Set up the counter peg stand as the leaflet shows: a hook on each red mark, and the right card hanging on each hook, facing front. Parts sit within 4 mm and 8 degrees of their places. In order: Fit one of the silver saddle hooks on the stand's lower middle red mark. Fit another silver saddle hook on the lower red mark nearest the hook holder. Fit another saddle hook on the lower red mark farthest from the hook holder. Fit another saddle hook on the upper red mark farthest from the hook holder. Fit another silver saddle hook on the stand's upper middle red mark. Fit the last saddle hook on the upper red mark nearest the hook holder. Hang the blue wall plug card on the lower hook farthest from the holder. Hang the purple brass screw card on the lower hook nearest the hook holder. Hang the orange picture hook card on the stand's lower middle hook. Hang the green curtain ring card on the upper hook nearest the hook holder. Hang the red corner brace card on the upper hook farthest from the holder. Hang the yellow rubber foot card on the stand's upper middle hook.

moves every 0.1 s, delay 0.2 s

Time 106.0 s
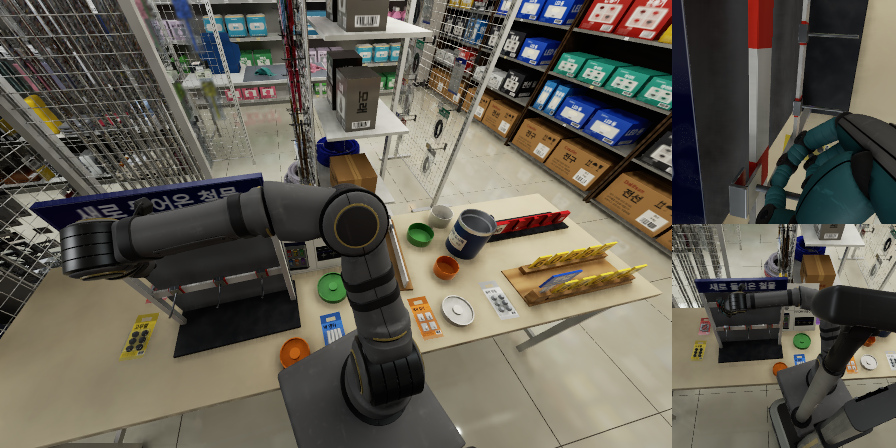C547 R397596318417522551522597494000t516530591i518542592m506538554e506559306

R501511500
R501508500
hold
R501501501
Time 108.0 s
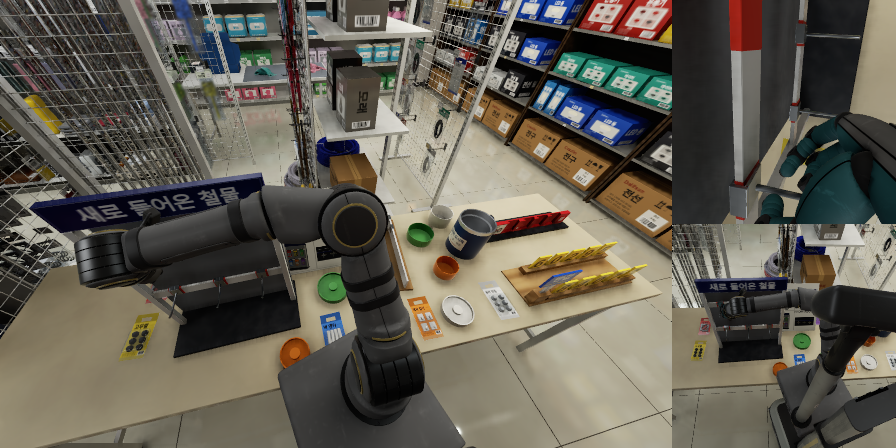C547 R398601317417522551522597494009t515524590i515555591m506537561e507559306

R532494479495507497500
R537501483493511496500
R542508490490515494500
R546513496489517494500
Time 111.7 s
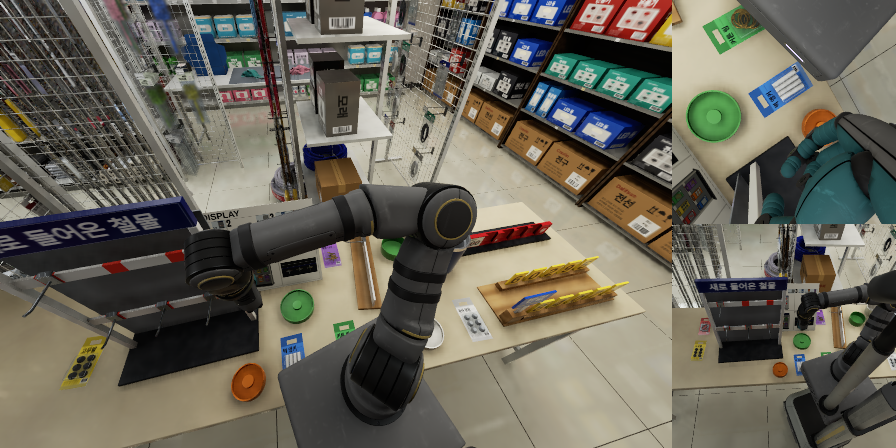C547 R456615311469563571523578441009t515524590i515554592m506536562e537563312

R518514529494506497500
R527521543492509495500
R531524548491510495500
R533526550491511494500
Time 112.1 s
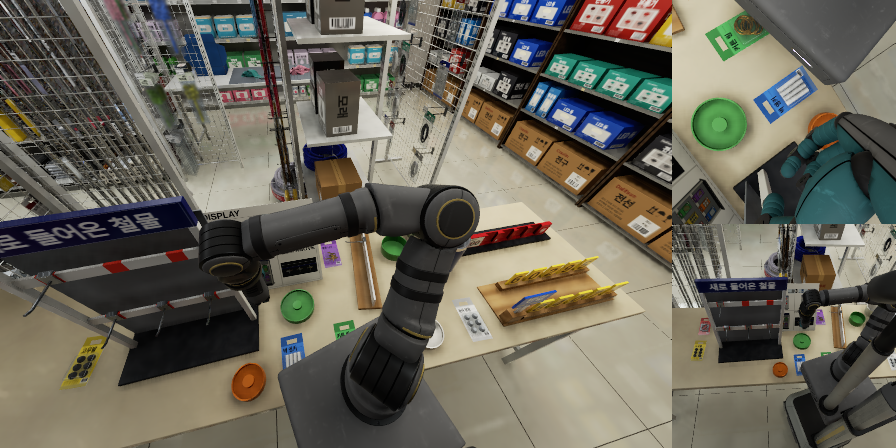C547 R461619320475568569521573436009t515524590i515554592m506536562e542566314

R535527550491511494500
R535528549492510494500
R536529548493509494500
R536529547494509494500
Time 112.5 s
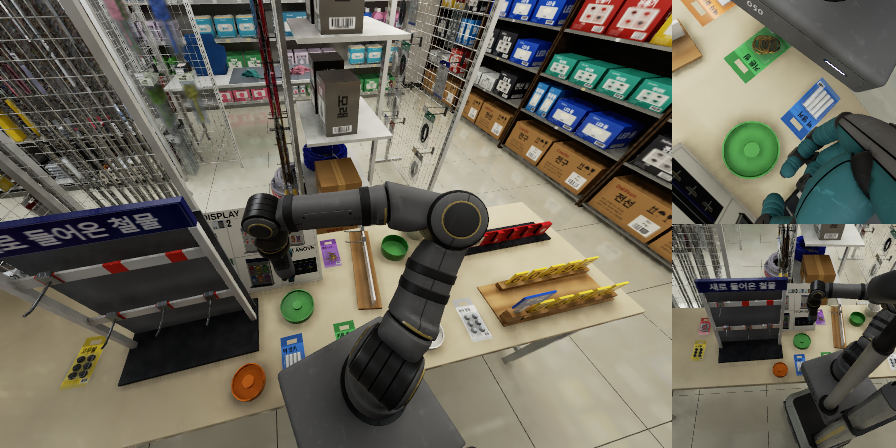C547 R472628335487576564518565426009t515524590i515554592m506536562e547571316

R537529546495509494500
R537529546496508494500
R538530545497508494500
R538530545497508494500
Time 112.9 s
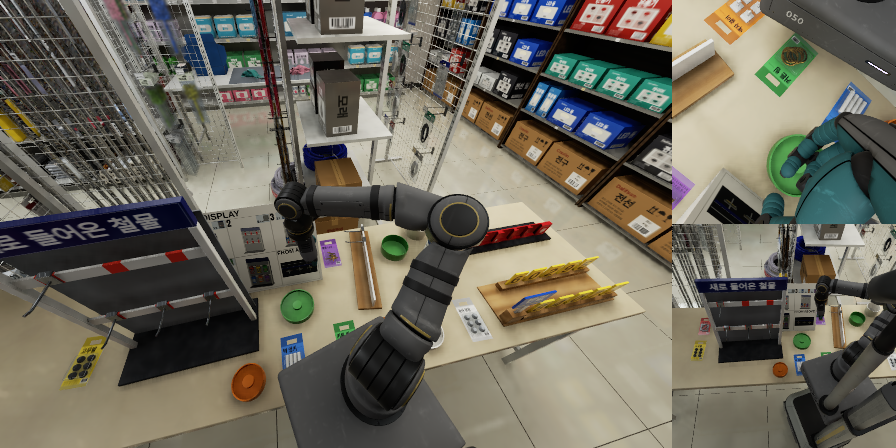C547 R485639352500581558513558419009t515524590i515554592m506536562e551575318

R538530544497508494500
R538530545498507493500
R538530545499507492500e495520516
R537529546499507491500e492523518
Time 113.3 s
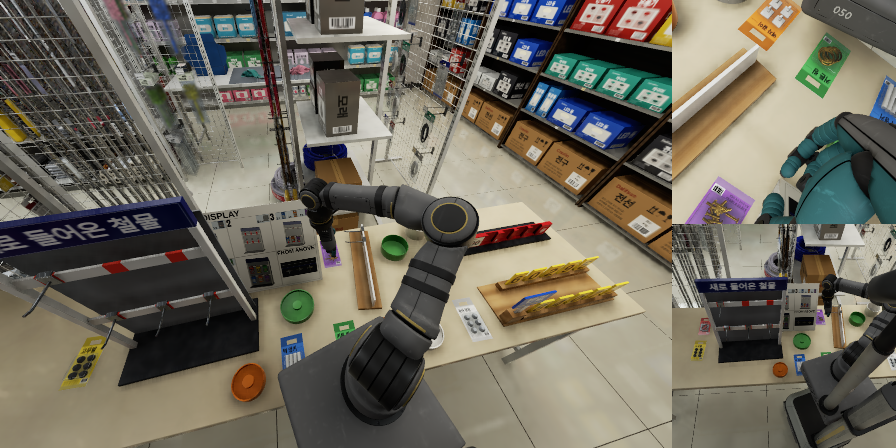C547 R502652370513584553509552415009t515524590i515554592m506536562e552582322

R535529545500507491500e489525519
R532529543500507491500
R527530538501506491500
R519529528501505493500
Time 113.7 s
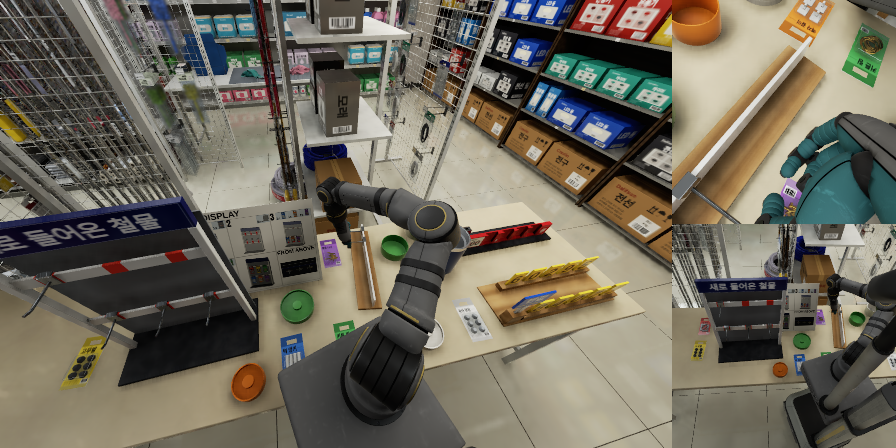C547 R515663386526583550507550413009t515524590i515554592m506536562e548591329

R511527518501503495500
R505517510
hold
R500501501
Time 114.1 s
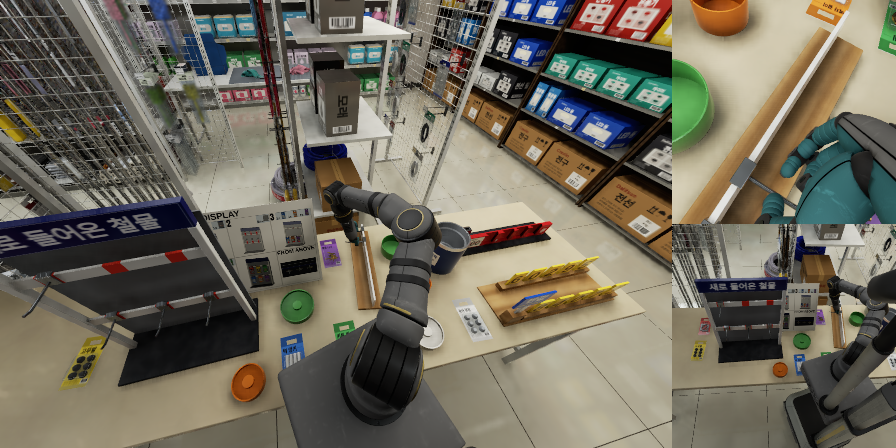C547 R521672393534581548506549413009t515524590i515554592m506536562e543598334

hold
hold
hold
hold
hold
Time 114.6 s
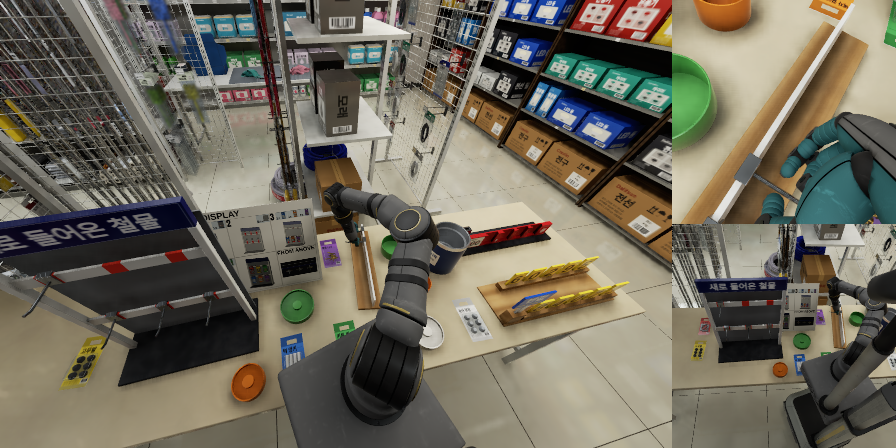C547 R521673394534580549506550414009t515524590i515554592m506536562e543598334

R499500500
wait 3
R499507495
R499516492
R500522493500501500500
R502523499e501514503
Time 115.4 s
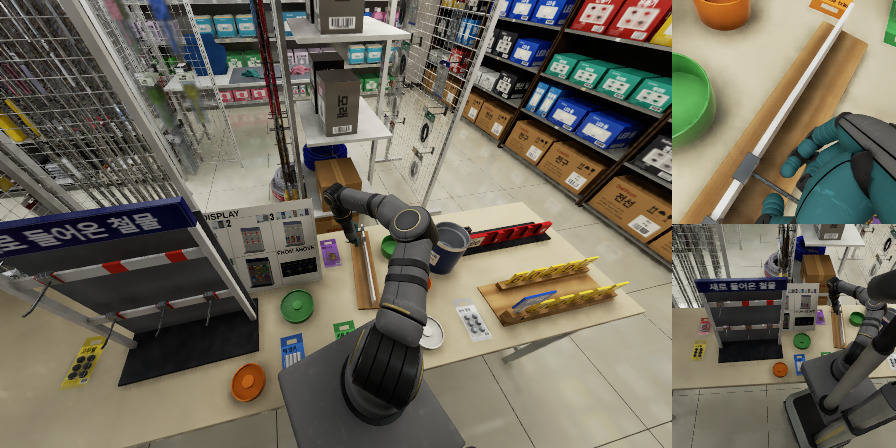C547 R521673393534580549506550414009t515524590i515554592m506536562e543598334

R504519503
R504514505
R503508504
hold
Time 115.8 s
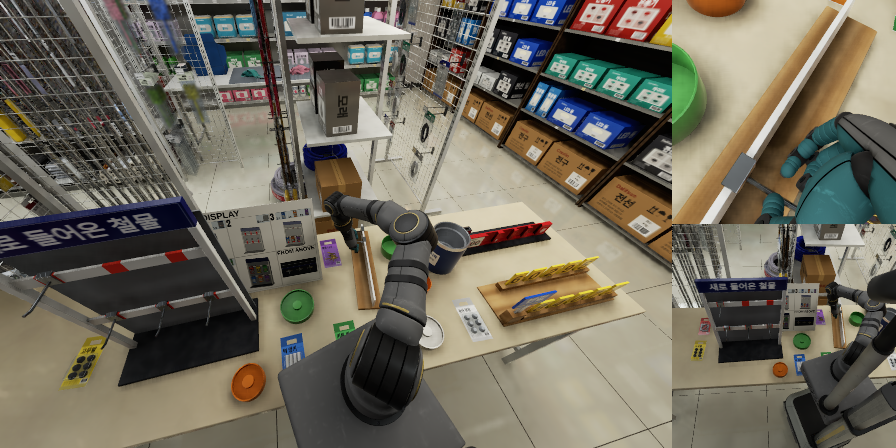C547 R522682392535580548505550413009t515524590i515554592m506536562e544603335

hold
hold
Rt500502500i500497500
Rt500504500i500495500
Ri500495500
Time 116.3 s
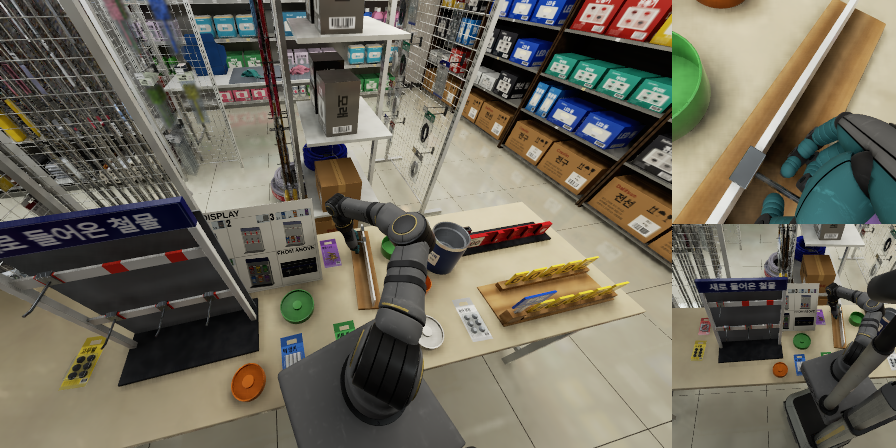C547 R522683393535580549505550414008t515525590i515554592m506536562e543603335

Rt500503500i501495500
Rt500502500i501495500
Ri501495500
Rt500503500i501495500
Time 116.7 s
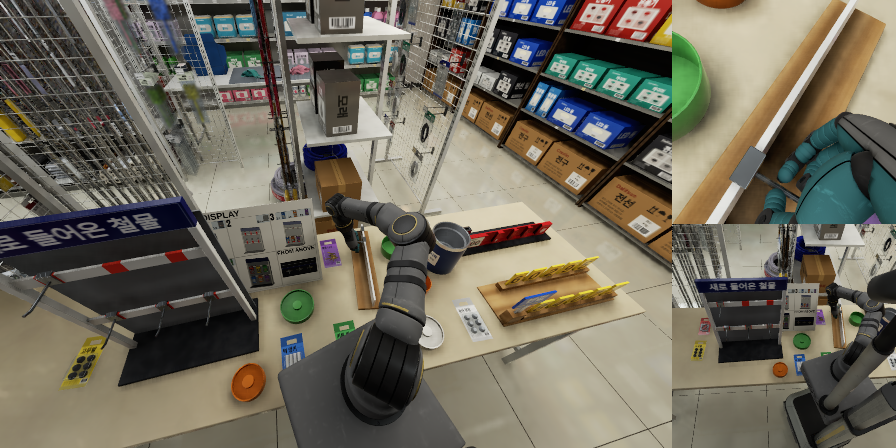C547 R522683393535580549505550414001t515528590i516548592m506536562e543603335

Rt500503500
Rt500501500i500499500
Rt500501499i500498498
Rt500503498i500496497m500500497
R500498500
R500495500t500504498
R500489500m500500497
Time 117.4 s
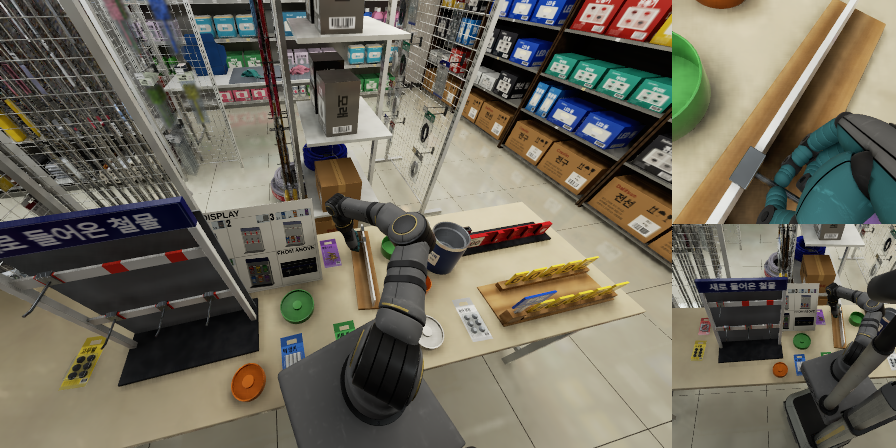C547 R522683393535580549505550414000t515530590i516544591m506536562e543603335

R500483500
R500478500m500500497
R500477500m500500497
R500483500
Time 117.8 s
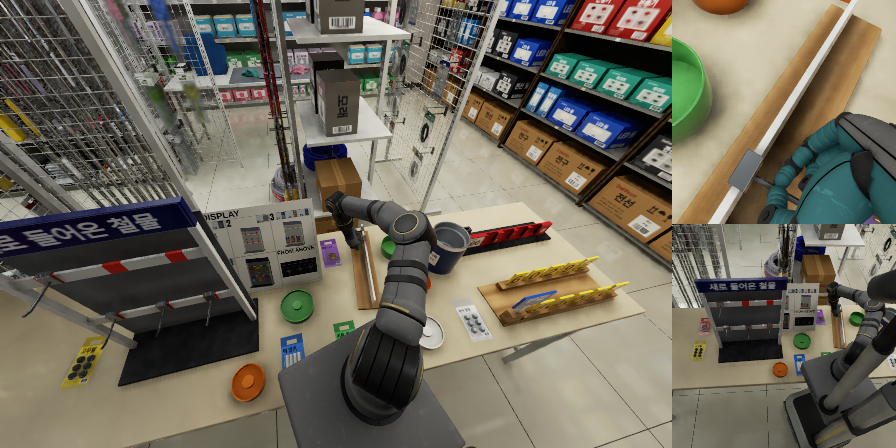C547 R522679393535580549505550414000t515530590i516543591m506537557e544600334

hold
hold
hold
R513499486e517494491
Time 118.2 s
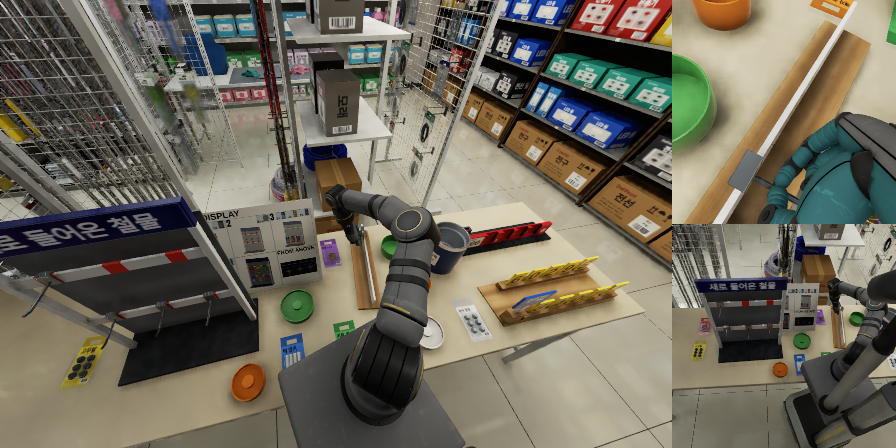C547 R522674393535580549505550414000t515530590i516543591m506537555e544598333

R527500471500499500500t500503499i500498499m500501500e532486481
R536501458t500502499e540480473
R534504456m500500501e536481471
R524507464i500498499e525487478
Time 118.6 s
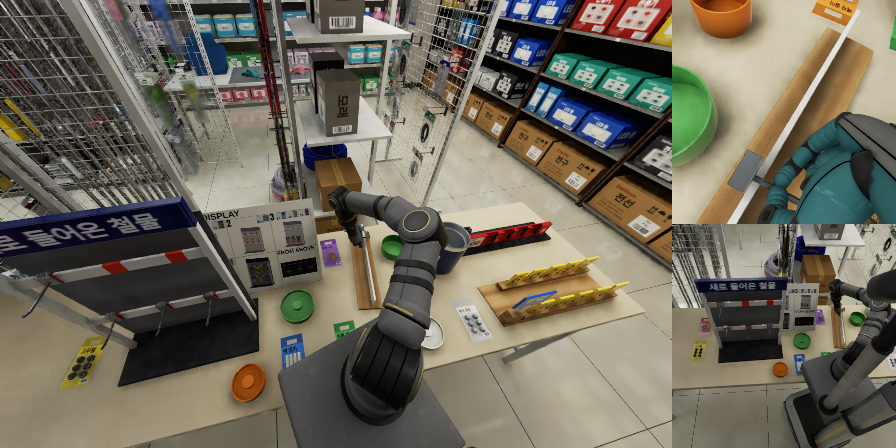C547 R528674387534580549506550414000t515531590i516543591m506537555e553594328

R515510475m499500502e515495486
R507512487
R503512494m500500502
R500510499
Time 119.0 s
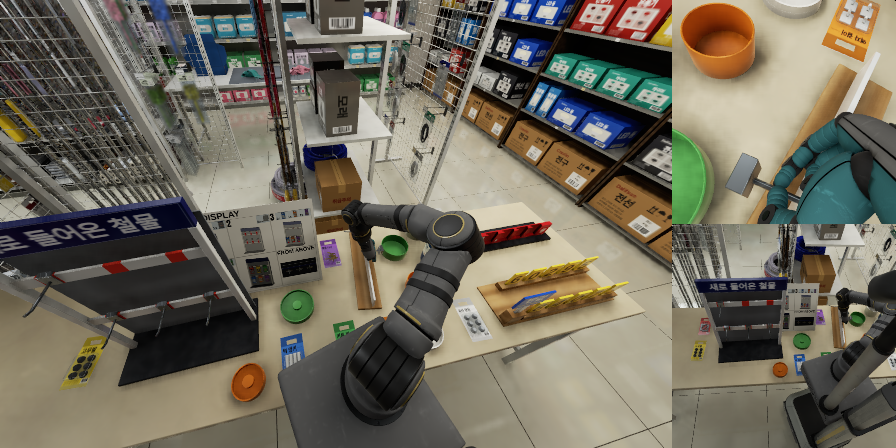C547 R536677375534580549506550414000t515531590i516543591m505537556e560591322

R499508500
R500507501
R500506500
hold
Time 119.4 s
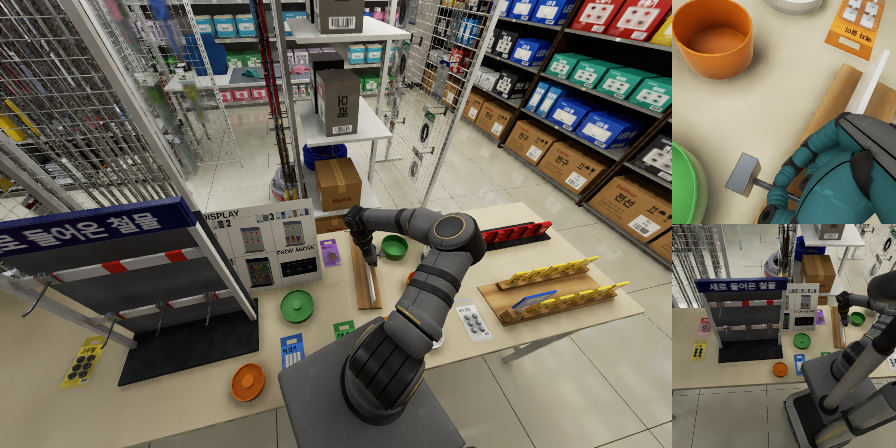C547 R536680374534580549506550414000t515531590i516543591m506537557e560592322

R499502500i500498499
Rm500500501
hold
hold
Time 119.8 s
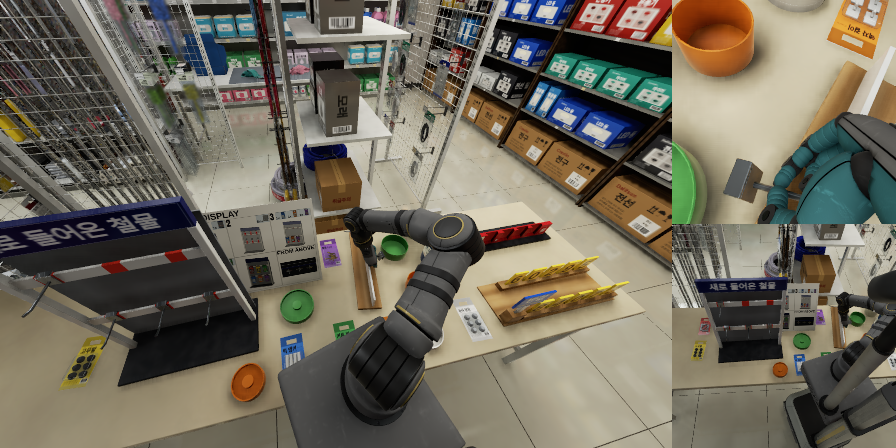C547 R537681374534581549506550413000t515531590i516543592m506537557e560593323

hold
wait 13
Rt501503499i501497498
Ri501496498m500501499
R498498500t501504499m500500498
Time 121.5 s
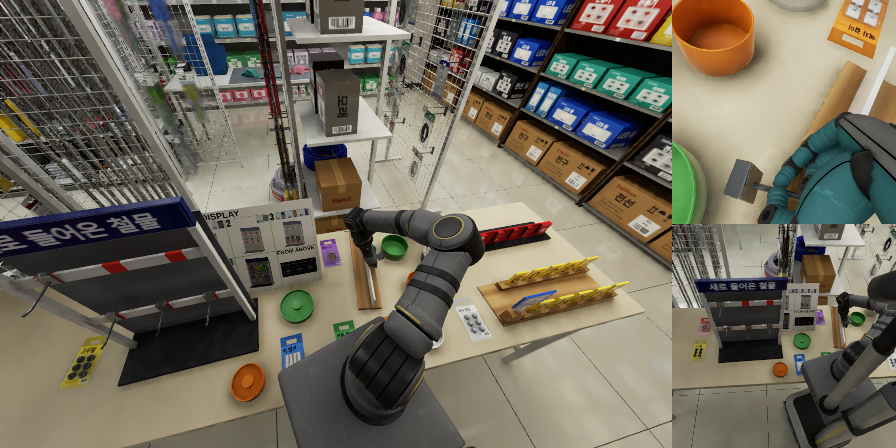C547 R537681374534581549506550413000t515531590i516543592m506536558e560593323

R498495500
R497489500501501499500t500504498m500500498
R497481500501501498500
R496469499501500498500t500503498i500497498m500501499e500485493
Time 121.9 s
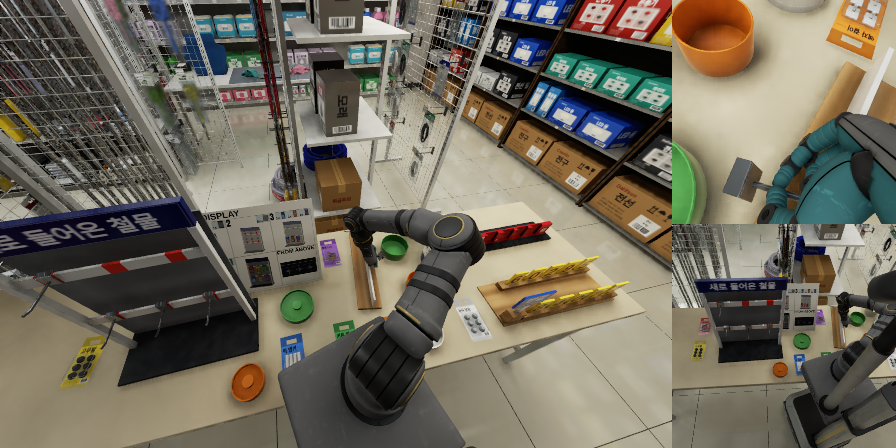C547 R536680374534580549506550414000t515531590i516543592m506536556e560592322

R493460497501497498500
R481457490502491497500m500500501
R467459482503486496500
R457463475504483495500i501496498e485473491
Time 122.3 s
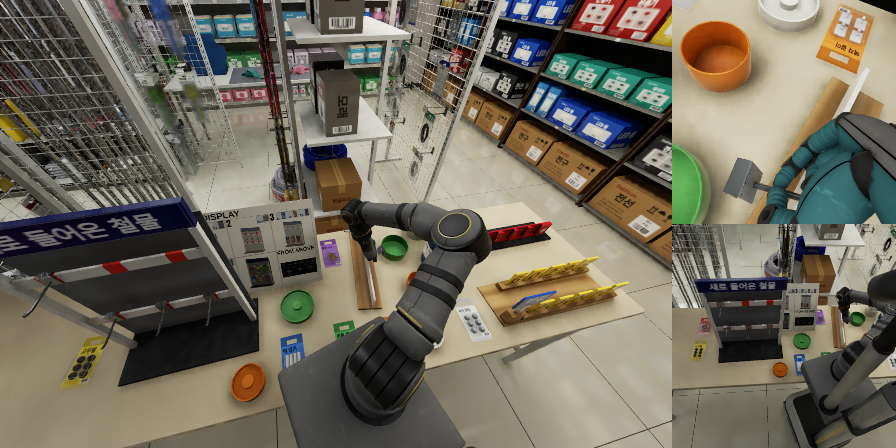C547 R533668373534579552511551415000t515531590i516543592m506537555e559585319

R453467472504482494500e483476493
R452470470504482494500m500500499e481479495
R452472468503482494500e479480497
R452474466503483495500t500504498e477482498
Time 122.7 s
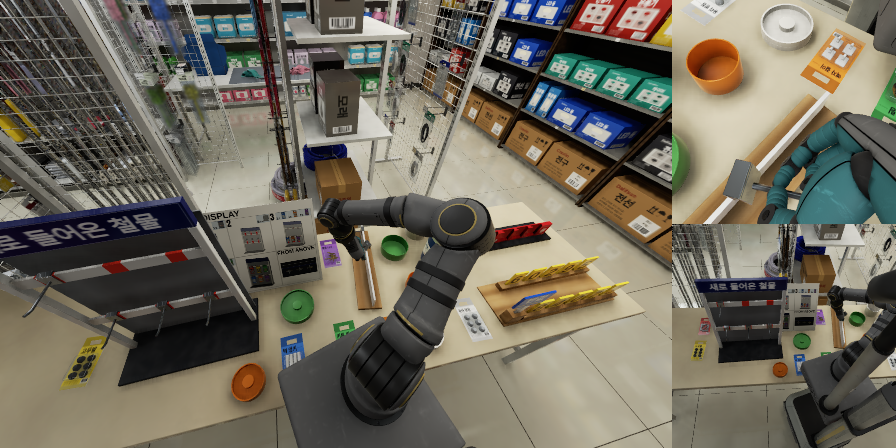C547 R517654363527573563533554423000t515531590i516543592m506537556e553575316

R452475465504483495500e475484499
R452476464504483495500e473486500
R453477463503484495500e470487501
R454478461503484495500e467488502
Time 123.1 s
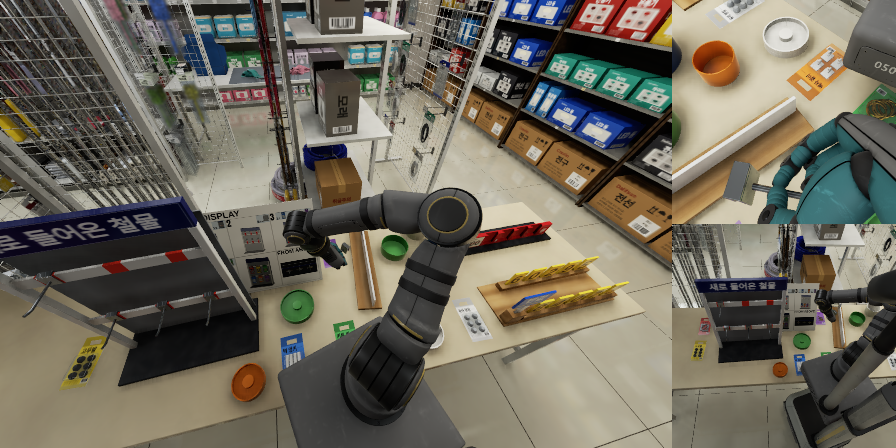C547 R499645351517568571552555435000t515531590i516543592m506537555e544569315

R455480460503485495500e465489501
R455481458503485496500
R457482458503486496500
R460483460502487496500
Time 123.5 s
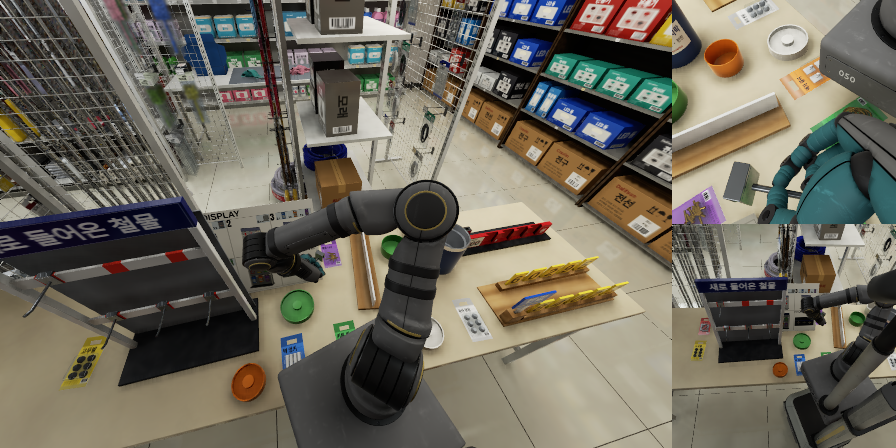C547 R483637336507564576567554449000t515531590i516543592m506537555e532564316

R467486465502489497500
R479491477501493498500
hold
hold
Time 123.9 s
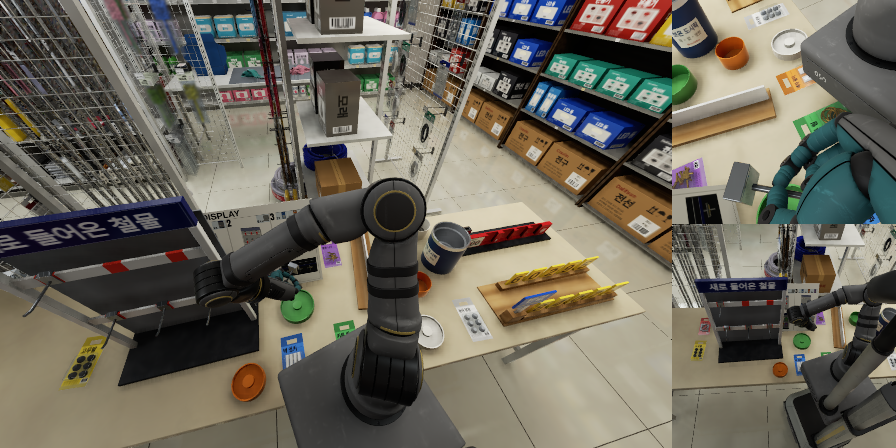C547 R470632324498562579576552461000t515531590i516543592m506537555e519562313

R500500501
R500500501
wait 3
R501500501
R501500502
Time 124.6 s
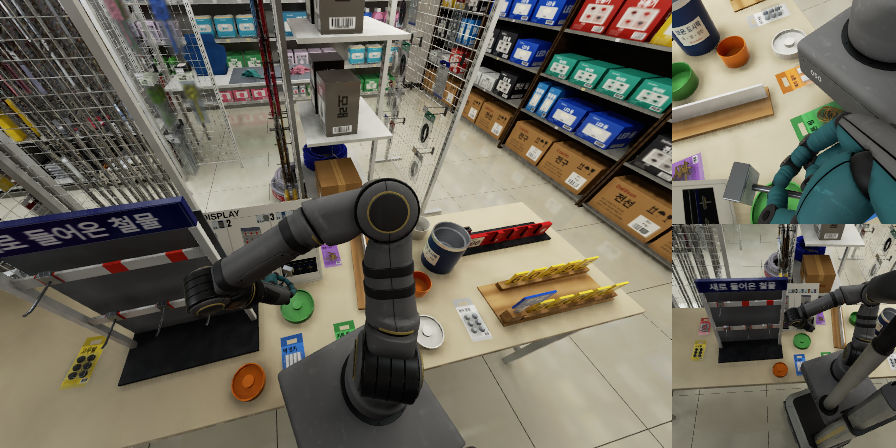C547 R469632323498562578576552461000t515531590i516543592m506537555e518562313

hold
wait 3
B498507500
B496520500
B493535499
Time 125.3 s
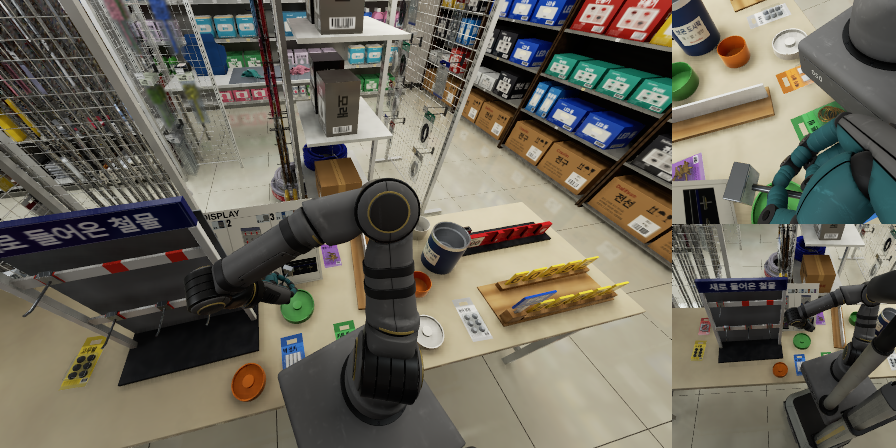C547 R469632323498562578576552461000t515531590i516543592m506537555e518562313

B490547499
B488555499
B487559498
Rt501504499i500496497m500501499 B487559498
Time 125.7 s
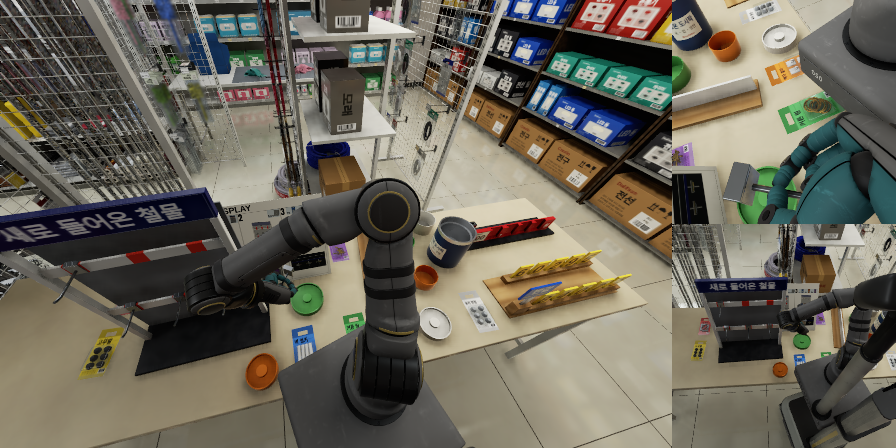C547 R469632323498562578576552461000t515531590i516543592m506537555e516562311

B488556499
B490548499
B493537499
B495523499
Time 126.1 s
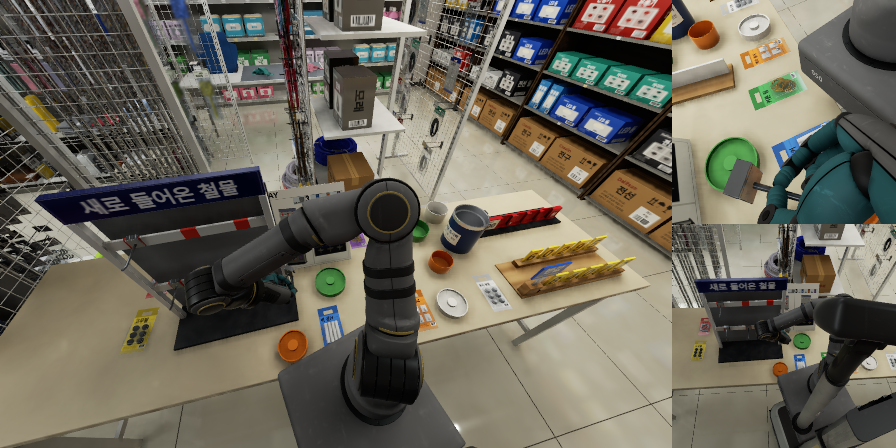C547 R470632323498562579576552461000t515531591i516543592m506538554e517562312

hold
hold
hold
hold
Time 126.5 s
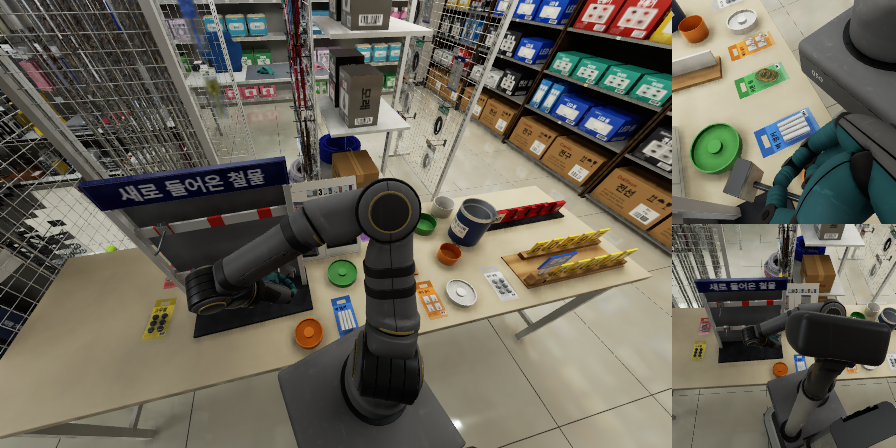C547 R470632324498562579576552461000t515531591i516543592m506538554e519562314

hold
hold
R487495499498494502500
R473489497497488504500
